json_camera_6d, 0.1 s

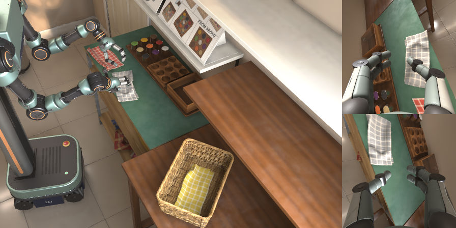R -249 -143 1846, 39 2 92, 81 -49 -33, 34, tips 0 -26 145, 12 25 146, -12 25 147. L -285 -288 1970, 57 79 24, -81 49 33, 34, tips 0 26 146, 12 -25 146, -12 -25 147. Base. Camera 1484, 3 -65 -76
{"right": {"position": [-0.249, -0.143, 1.846], "rotation": [-0.443, -0.873, 0.203, 0.809, -0.487, -0.329], "gripper": 0.034, "thumb": [0.000, -0.026, 0.145], "index": [0.012, 0.025, 0.146], "middle": [-0.012, 0.025, 0.147]}, "left": {"position": [-0.285, -0.288, 1.970], "rotation": [-0.142, 0.376, -0.916, -0.810, 0.488, 0.326], "gripper": 0.034, "thumb": [0.000, 0.026, 0.146], "index": [0.012, -0.025, 0.146], "middle": [-0.012, -0.025, 0.147]}, "base": [0.000, 0.000, 0.000]}

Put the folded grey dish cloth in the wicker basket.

{"right": {"position": [-0.248, -0.142, 1.847], "rotation": [-0.443, -0.874, 0.201, 0.810, -0.486, -0.329], "gripper": 0.034, "thumb": [0.000, -0.026, 0.145], "index": [0.012, 0.025, 0.146], "middle": [-0.012, 0.025, 0.146]}, "left": {"position": [-0.284, -0.288, 1.971], "rotation": [-0.141, 0.378, -0.915, -0.811, 0.487, 0.326], "gripper": 0.034, "thumb": [0.000, 0.026, 0.146], "index": [0.012, -0.025, 0.146], "middle": [-0.012, -0.025, 0.147]}, "base": [-0.029, 0.014, 0.048]}
